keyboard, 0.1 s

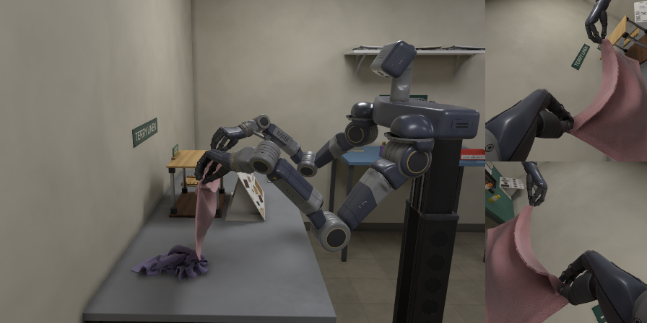R -101 318 1418, -64 75 -16, -46 -54 -70, 2, tips 16 36 125, 22 53 126, 5 52 126, -13 48 122, -28 49 109. L -111 319 1053, -63 75 19, 43 54 -72, 0, tips 14 -42 125, 21 -48 125, 4 -54 127, -13 -47 121, -27 -49 109. Base. Camera 1508, 0 24 97, 100 0 0

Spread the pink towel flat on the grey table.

R> d5 f10 x2 L> d6 f11 w1
